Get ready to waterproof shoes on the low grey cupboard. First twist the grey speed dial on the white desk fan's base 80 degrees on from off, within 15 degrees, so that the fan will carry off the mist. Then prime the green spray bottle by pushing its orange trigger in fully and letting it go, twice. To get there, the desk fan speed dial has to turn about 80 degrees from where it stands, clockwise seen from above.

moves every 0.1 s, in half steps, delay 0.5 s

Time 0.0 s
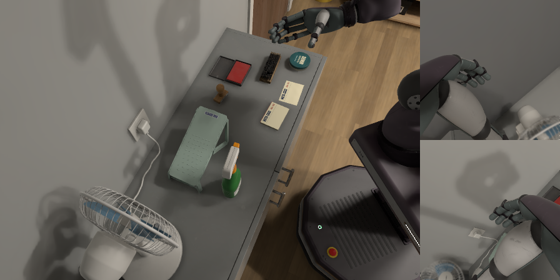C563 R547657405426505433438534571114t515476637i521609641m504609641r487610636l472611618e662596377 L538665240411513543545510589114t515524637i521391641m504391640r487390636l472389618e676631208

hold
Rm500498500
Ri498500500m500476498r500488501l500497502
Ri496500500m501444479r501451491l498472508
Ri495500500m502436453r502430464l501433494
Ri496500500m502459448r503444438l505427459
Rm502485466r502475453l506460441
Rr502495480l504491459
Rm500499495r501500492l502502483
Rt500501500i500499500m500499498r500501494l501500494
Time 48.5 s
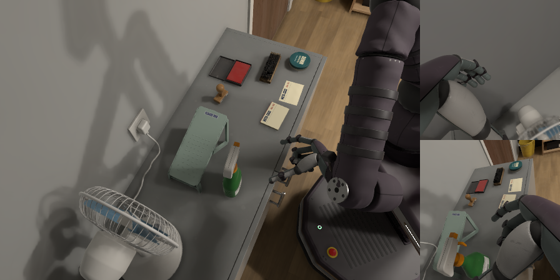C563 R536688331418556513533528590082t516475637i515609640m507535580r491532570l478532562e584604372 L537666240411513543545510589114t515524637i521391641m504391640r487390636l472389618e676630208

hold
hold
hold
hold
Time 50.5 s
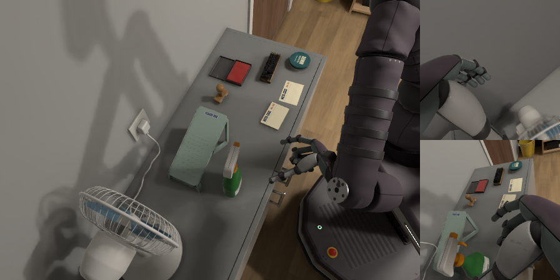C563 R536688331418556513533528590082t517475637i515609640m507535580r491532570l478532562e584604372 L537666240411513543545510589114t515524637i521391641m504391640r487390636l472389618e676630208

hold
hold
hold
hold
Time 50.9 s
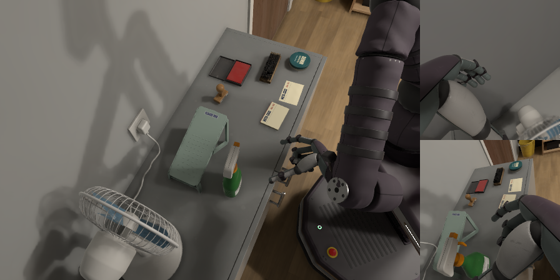C563 R536688331418556513533528590082t517475637i515609640m507535580r491532570l478532562e584604372 L537666240411513543545510589114t515524637i521391641m504391640r487390636l472389618e676630208

hold
hold
hold
hold
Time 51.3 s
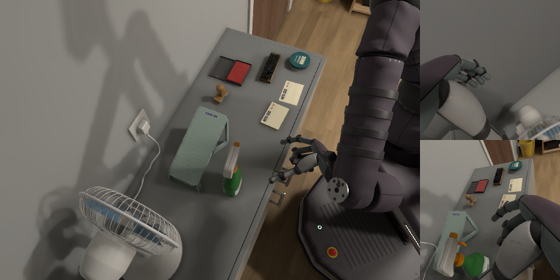C563 R536688331418556513533528590082t517475637i515609640m507535580r491532570l478532562e584604372 L537666240411513543545510589114t515524637i521391641m504391640r487390636l472389618e676630208

hold
hold
hold
hold
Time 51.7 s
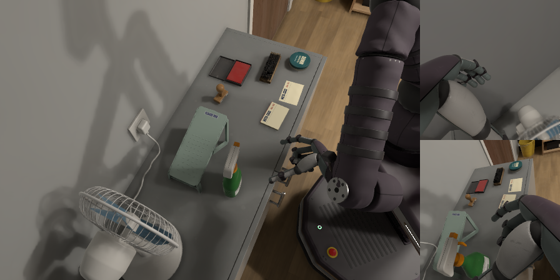C563 R536688331418556513533528590082t517475637i515609640m507535580r491532570l478532562e584604372 L537666240411513543545510589114t515524637i521391641m504391640r487390636l472389618e676630208

hold
hold
hold
hold
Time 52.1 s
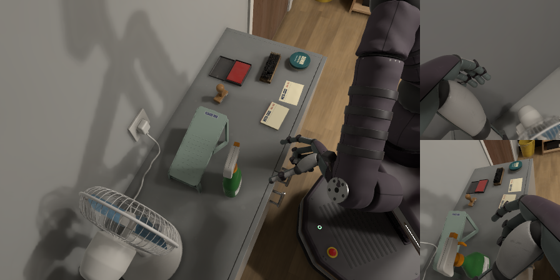C563 R536688331418556513533528590082t517475637i515609640m507535580r491532570l478532562e584604372 L537666240411513543545510589114t515524637i521391641m504391640r487390636l472389618e676630208

hold
hold
hold
hold
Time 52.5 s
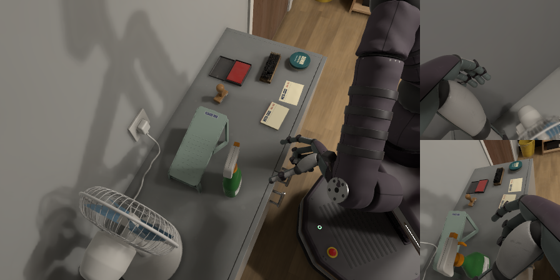C563 R536688331418556513533528590082t517475637i515609640m507535580r491532570l478532562e584604372 L537666240411513543545510589114t515524637i521391641m504391640r487390636l472389618e676630208

hold
hold
hold
hold
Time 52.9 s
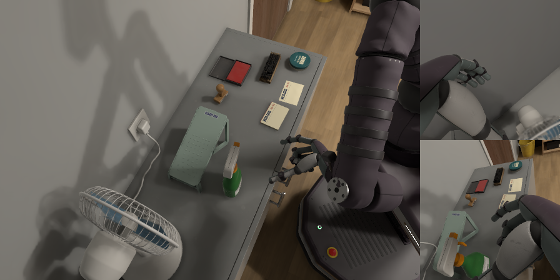C563 R536688331418556513533528590082t517475637i515609640m507535580r491532570l478532562e584604372 L537666240411513543545510589114t515524637i521391641m504391640r487390636l472389618e676630208

hold
hold
hold
hold
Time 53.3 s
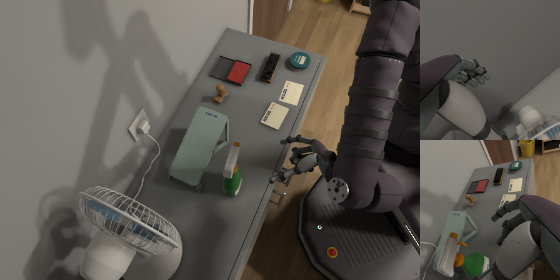C563 R536688331418556513533528590082t517475637i515609640m507535580r491532570l478532562e584604372 L537666240411513543545510589114t515524637i521391641m504391640r487390636l472389618e676630208

hold
hold
hold
hold
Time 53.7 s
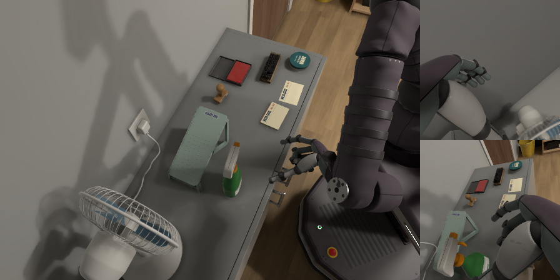C563 R536688331418556513533528590082t517475637i515609640m507535580r491532570l478532562e584604372 L537666240411513543545510589114t515524637i521391641m504391640r487390636l472389618e676630208

hold
hold
hold
hold
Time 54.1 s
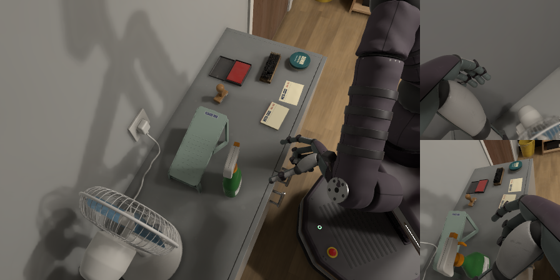C563 R536688331418556513533528590082t517475637i515609640m507535580r491532570l478532562e584604372 L537666240411513543545510589114t515524637i521391641m504391640r487390636l472389618e676630208

hold
hold
hold
hold
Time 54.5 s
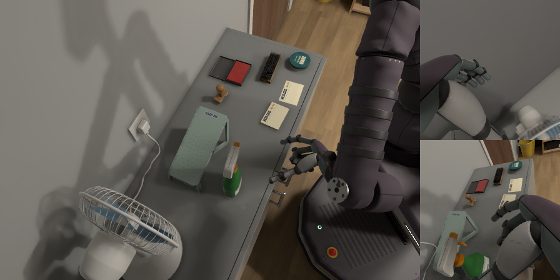C563 R536688331418556513533528590082t517475637i515609640m507535580r491532570l478532562e584604372 L537666240411513543545510589114t515524637i521391641m504391640r487390636l472389618e676630208

hold
hold
hold
hold
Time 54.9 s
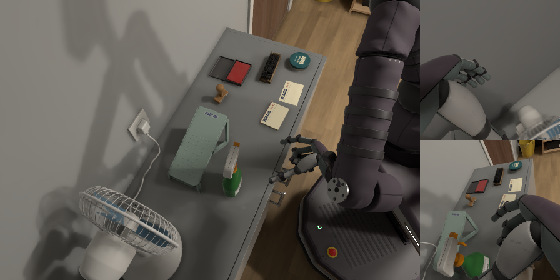C563 R536688331418556513533528590082t517475637i515609640m507535580r491532570l478532562e584604372 L537666240411513543545510589114t515524637i521391641m504391640r487390636l472389618e676630208

done
